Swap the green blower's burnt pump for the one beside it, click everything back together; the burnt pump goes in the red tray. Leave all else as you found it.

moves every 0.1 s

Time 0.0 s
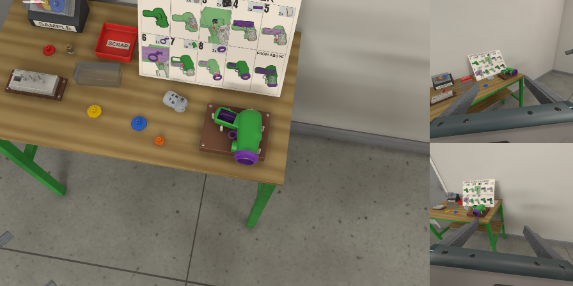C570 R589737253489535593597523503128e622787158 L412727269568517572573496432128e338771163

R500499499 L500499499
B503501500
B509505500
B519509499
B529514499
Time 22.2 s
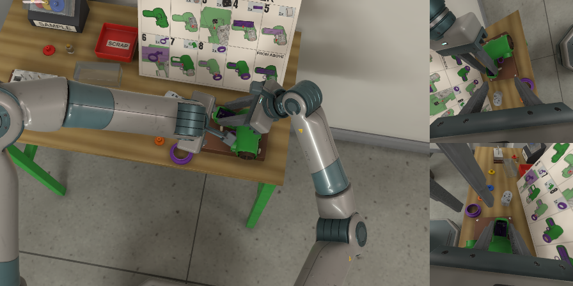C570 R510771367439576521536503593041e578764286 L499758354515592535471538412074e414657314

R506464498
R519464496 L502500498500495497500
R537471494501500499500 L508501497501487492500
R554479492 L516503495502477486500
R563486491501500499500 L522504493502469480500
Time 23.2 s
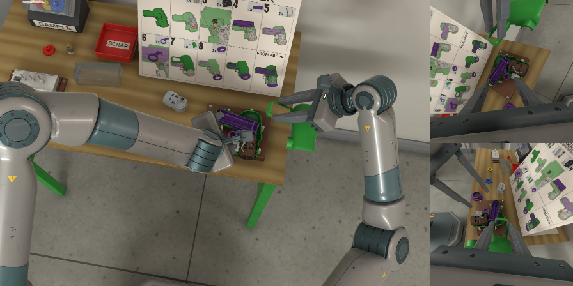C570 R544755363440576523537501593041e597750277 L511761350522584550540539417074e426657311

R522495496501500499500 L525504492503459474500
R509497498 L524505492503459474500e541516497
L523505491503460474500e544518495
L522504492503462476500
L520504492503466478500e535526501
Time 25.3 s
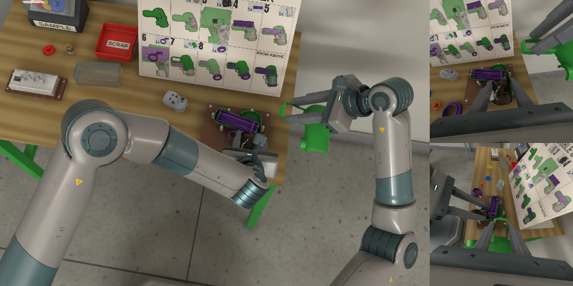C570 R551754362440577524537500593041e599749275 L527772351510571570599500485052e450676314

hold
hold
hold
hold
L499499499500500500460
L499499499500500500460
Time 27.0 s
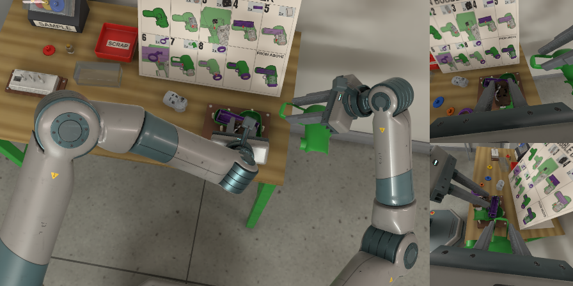C570 R551754361440576524537500593041e599749275 L519761358511570570599500485037e438670317

L441499541e443500516
L440500541e442502514
L440501541500500500500e443504512
L441502541e444506510
L440502542e444508508
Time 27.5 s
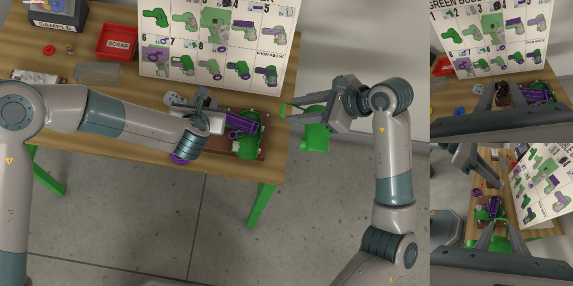C570 R551754362440577524537500593041e599749275 L497761374511570570599500485037e414671322

L440502542500500500500e441516509
L440502542e438523509
L440503541e441524506
L440503541500501500500e442527504
L441503541e444529501
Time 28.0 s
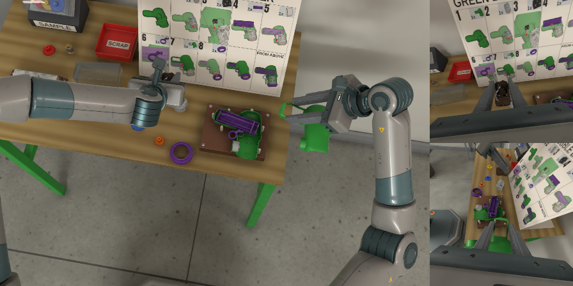C570 R551754362440577524537500593041e599749275 L471763394511571570599500484037e389678325

L441503541e449527499
L440504542e457523497
L440504542501500500500e459524496
L440504541e462527496
L441504541e466526495
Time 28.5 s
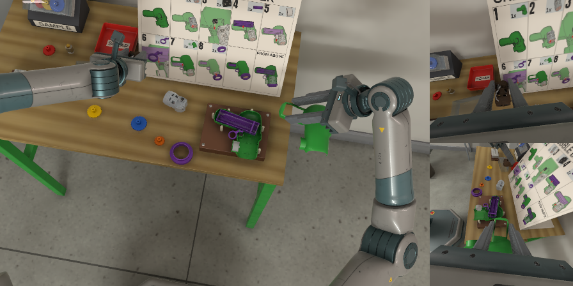C570 R551754361440577524537500593041e599749275 L446765412512571569599500483037e369688323

L445505538e474520495
L452503534e482514496
L465502524e489510498
L480500513501500500500e495507500
R500499499 Le500503501
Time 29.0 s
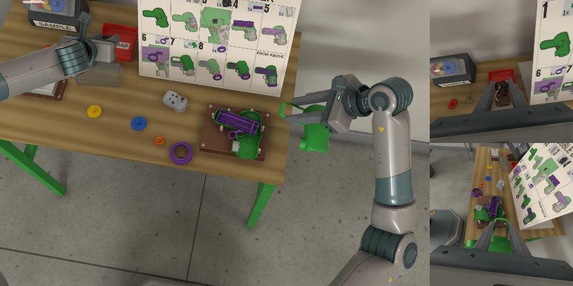C570 R551754362440577524537500593041e599749275 L429767425512571570599500483037e361694322

hold
hold
hold
hold
hold
L502501510
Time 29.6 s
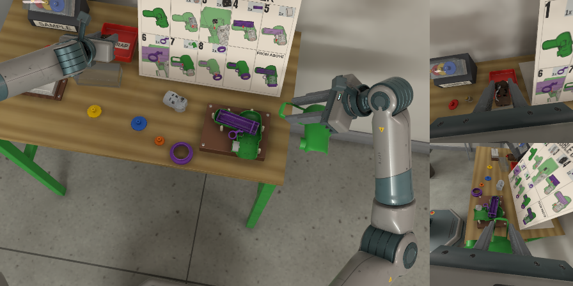C570 R551754362440577524537500593041e599749275 L428767425512570570599500483037e360693322

L505505521500501500500
L508512534
L510519538
L508524531500500500500
L504527518e523522513
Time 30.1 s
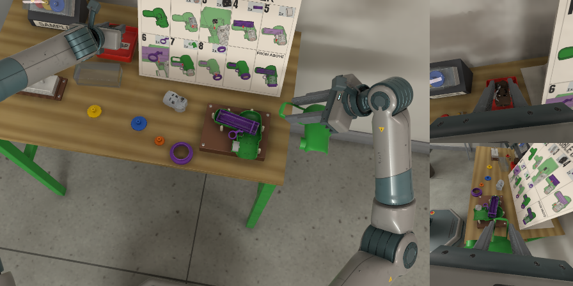C570 R551754362440577524537500593041e599749275 L431773437513571569598500482037e370700327

L501526507e514518508
L500523501e509514505
L499515499
hold
hold
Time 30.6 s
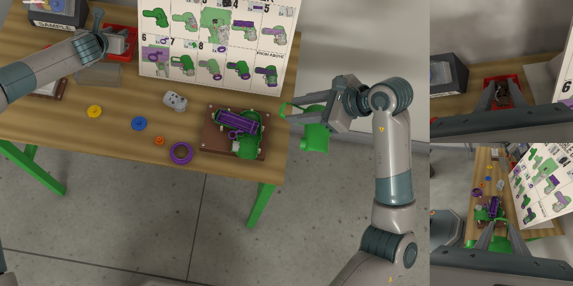C570 R551754362440577524537500593041e599749275 L431781440513571569598500482037e373704329

hold
hold
L500499499500500500521
hold
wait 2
L499493495
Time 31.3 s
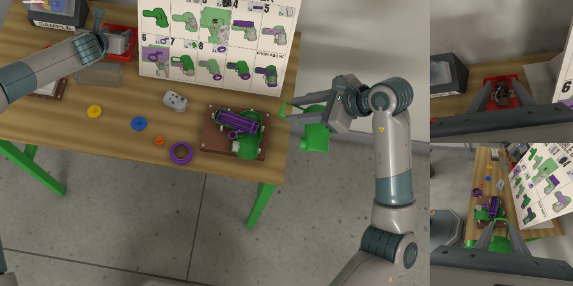C570 R551754362440577524537500593041e599749275 L432782440513571569598500482058e373704329

L498482490
L497470485
L496461480
L499458475500504500500
L504459468500512500500
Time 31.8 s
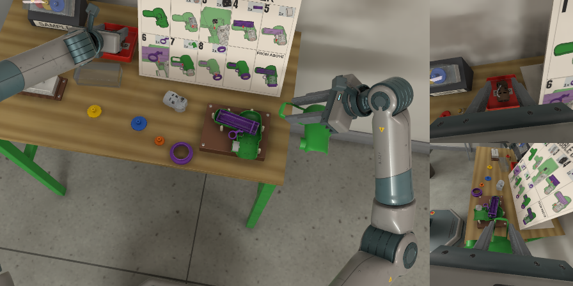C570 R551754362440577524537500593041e599749275 L431770434513571570598500482058e367697325

L510468462500521500500e469482482
L517480459499529500500
L521491457499534500500
L524498457500537500500
L525500457500539499500
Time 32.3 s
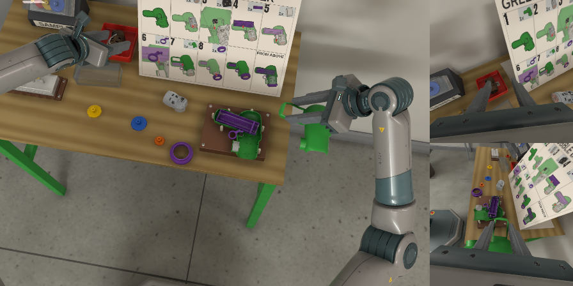C570 R551754362440577524537500593041e599749275 L437762418538571559584500446058e354694318

L525501457500539499500
L525500458500539499500
L525500458500539499500
L526500460500539499500
L527501461500540499500
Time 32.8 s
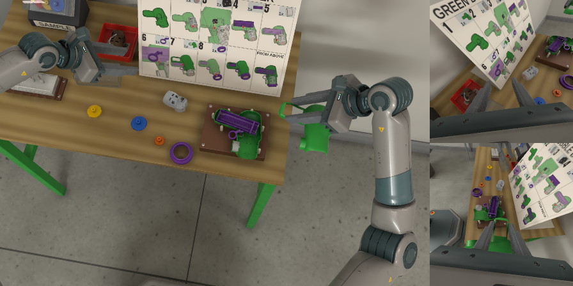C570 R551754362440577524537500593041e599749275 L446763402561571534549500413058e347706317

L528502464499540499500
L529502468499539499500
L531502474499538499500
L534503480500538499500
L537505485500538499500
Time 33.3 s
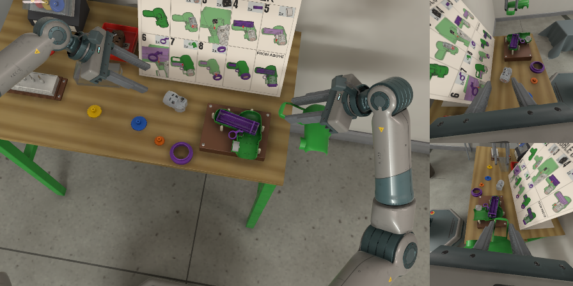C570 R551754362440577524537500593041e599749275 L459764389570571492490499401058e361716325

L539508489500538500500
L537513489500533500500
L532519489500523500500
L521520490501512500500
L510514493501505500500
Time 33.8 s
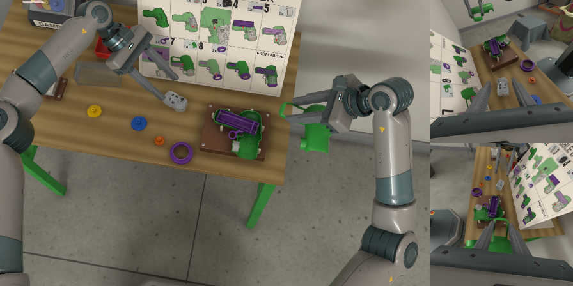C570 R552754362440577524537500593041e599749275 L473770385561570464450499413058e390722334

hold
L500501498
hold
hold
hold
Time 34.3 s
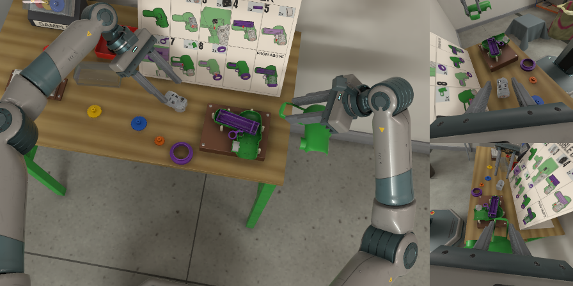C570 R551754362440577524537500593041e599749275 L474772384561571464449500414058e391723334

hold
L504506496
L508513494500499500500e504505500
L513521491
L514523490500498500500
L513521490
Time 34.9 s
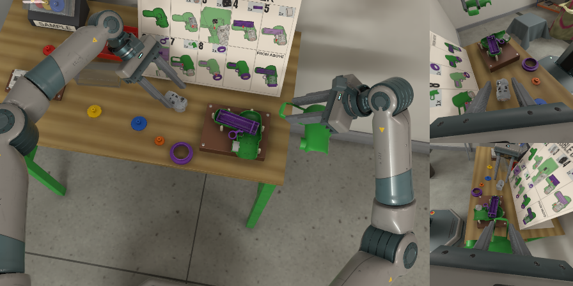C570 R551754362440577524537500593041e599749275 L478778382561571464450500414058e391725334

L511517492
L507510495
L503505497
hold
L499500498
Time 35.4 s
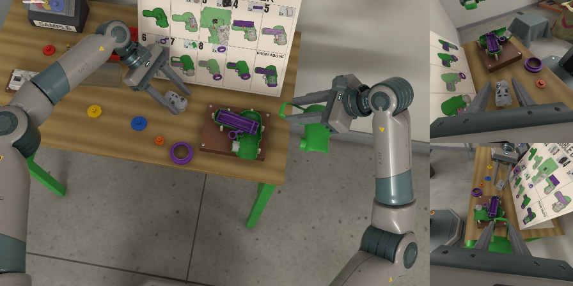C570 R551754362440577524537500593041e599749275 L481783380561571465450500413058e391727334

hold
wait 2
L499499499500500500460
L499499499500500500460
L499499499500500500460
L499499499501500500490
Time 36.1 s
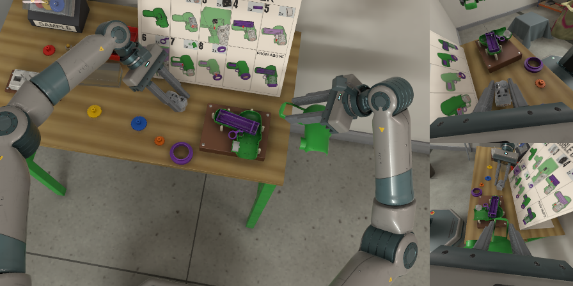C570 R551754362440577524537500593041e599749275 L481783380561571465450500413037e391727334

L499496499501500500490
L499485498500500500490
L501470498500499500500
L509457494500491500500
L517450489500482500500
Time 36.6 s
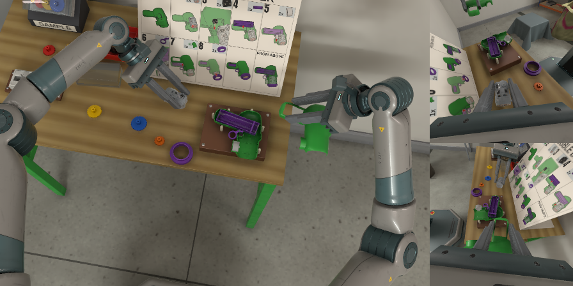C570 R551754362440577524537500593041e599749275 L482776380562571466452500412037e389723334

L526457483500472500500
L531467479500465499500e460464489
L533478478500463499500
L532483478500464498500e485445489
L528487480500468498500e500441490
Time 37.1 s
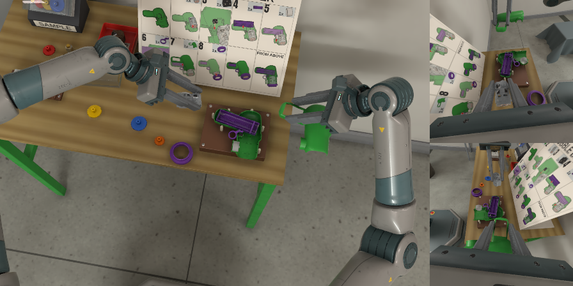C570 R551754362440577524537500593041e599749275 L494763373570572498497500400037e374706330

L523491482500473499500
L519493484500477499500
L517494486500479500500
L515495488500481500500
L512497488499484500500e552434479
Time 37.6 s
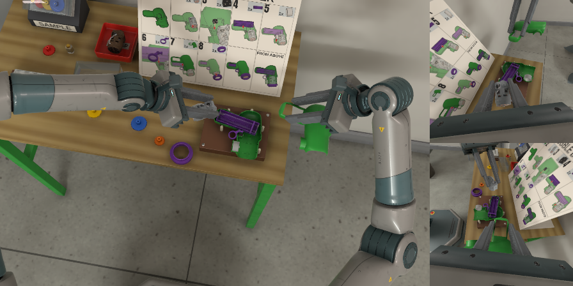C570 R551754362440577524537500593041e599749275 L502760367568571520528500404037e384678324

L509499489499486501500e536463488
L508500490499486501500e517493499
L508499491500486500500e504515509
L509498493500486499500e501522512
L513498490500482499500
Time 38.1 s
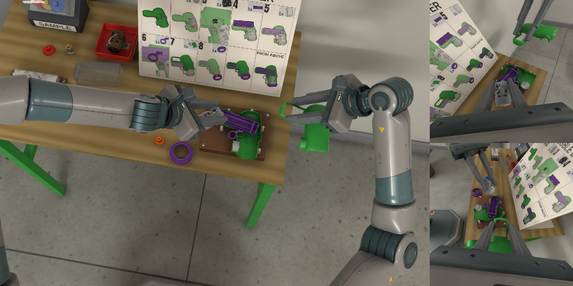C570 R551754362440577524537500593041e599749275 L507760363561571534549500413037e393671322

L520498485501474499500
L525499478501467499500e553512508
L529500475501462499500e575504502
L529501473501460499500e590497493
L529504472501459500500
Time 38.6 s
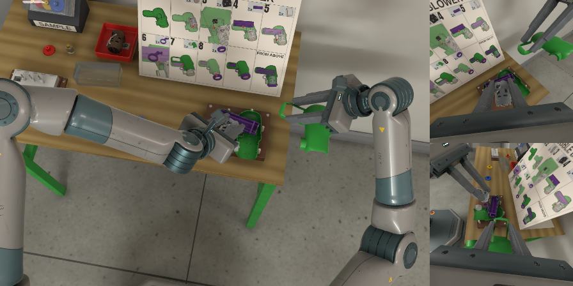C570 R552754362440577524537500593041e599749275 L517760355541571557582499443037e414675324

L526505473501461500500
L522505475501466500500
L515503480500474500500
L508501487500485500500
hold
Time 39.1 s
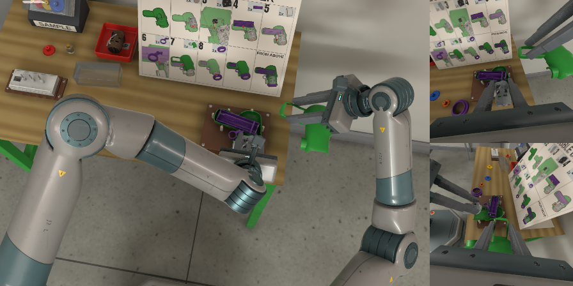C570 R552754362440576524537500593041e599749275 L526762346511571570599500484037e444676317

hold
hold
hold
hold
hold
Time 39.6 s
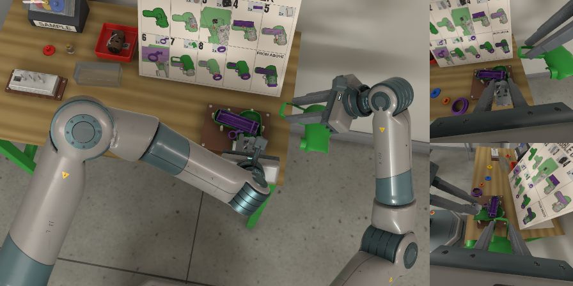C570 R552754362440576524537500593041e599749275 L526763346511571570599500485037e445677317

L499499499
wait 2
L500502509
L501506517500501500500e500508504
L501512520
L501515515
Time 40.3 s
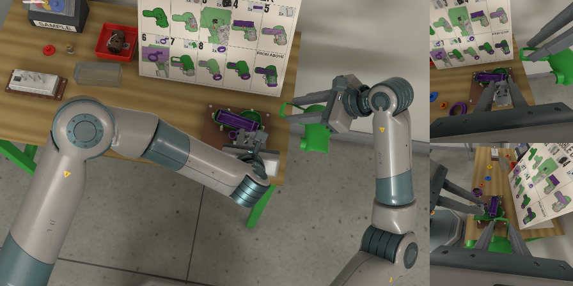C570 R552754362440577524537500593041e599749275 L527765351511571570599500484037e445678318

L500516508
L499514502501501500500
L499512500
L499511499
L499510499500500500500
